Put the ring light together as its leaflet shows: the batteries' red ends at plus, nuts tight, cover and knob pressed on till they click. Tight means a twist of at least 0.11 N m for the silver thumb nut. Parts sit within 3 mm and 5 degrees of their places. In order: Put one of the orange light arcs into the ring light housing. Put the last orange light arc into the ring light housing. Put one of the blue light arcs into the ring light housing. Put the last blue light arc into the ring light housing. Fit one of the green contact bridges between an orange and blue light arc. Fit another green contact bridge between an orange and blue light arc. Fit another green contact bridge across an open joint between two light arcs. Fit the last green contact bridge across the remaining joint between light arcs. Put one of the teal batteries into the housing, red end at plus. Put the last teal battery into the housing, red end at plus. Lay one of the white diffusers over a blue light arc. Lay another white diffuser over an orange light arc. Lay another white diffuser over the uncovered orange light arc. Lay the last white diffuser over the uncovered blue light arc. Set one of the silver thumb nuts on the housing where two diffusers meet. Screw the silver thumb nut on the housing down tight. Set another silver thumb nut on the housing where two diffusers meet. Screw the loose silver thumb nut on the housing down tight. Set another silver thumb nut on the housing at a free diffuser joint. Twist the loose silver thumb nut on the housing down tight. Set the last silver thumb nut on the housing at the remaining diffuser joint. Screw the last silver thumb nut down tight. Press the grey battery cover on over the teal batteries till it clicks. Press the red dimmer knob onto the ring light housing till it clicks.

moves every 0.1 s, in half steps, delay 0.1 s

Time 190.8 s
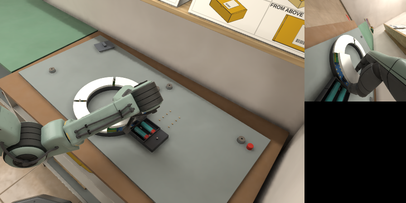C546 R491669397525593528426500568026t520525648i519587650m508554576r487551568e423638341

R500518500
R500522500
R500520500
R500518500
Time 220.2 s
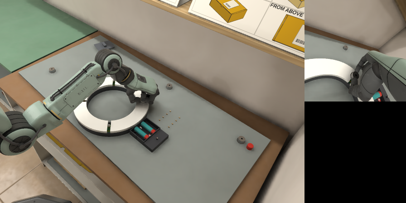C546 R500675419500600501599500514009t522536629i524574631m508554575r486551568e410640354

R497500503498566501500
R497500503496566501500
R499500503496568501500
R499500503496568501500
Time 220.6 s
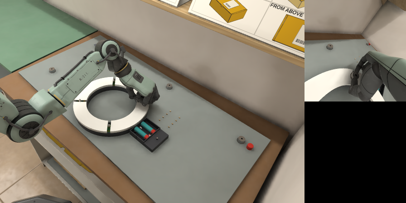C546 R500675419501600501590500457009t522536629i524574630m508554575r486551568e415635366

R499500503499566503500
R499500503499564503500
R499500503496554501500
R499500503496536501500
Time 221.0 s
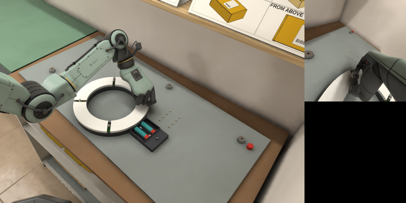C546 R499675419501600501559500419009t522536629i524574630m508554575r486551568e423627377

R501500502499520503500
R501500502
hold
hold
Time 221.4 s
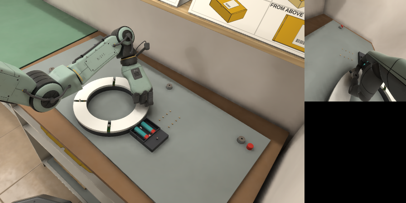C546 R499675419501600500547500412009t522536629i524574630m508554575r486551568e425624379

Rt501505498i501494497
R501500502500496500500t500501499i500498499
R501500502500494500500t500499500i500501500
R500500500501492502500
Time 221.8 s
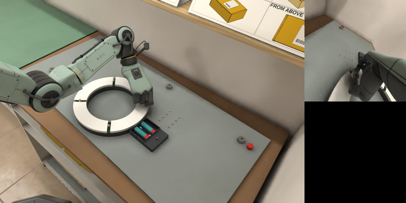C546 R499675419501600500549500413010t522535629i524576631m508554575r486551568e425625378

R502500499501480502500t500499500
R502500499500464500500t500498500i500501500
R502500499500448500500t500496500i500503500
R501502497500438500500t500496500
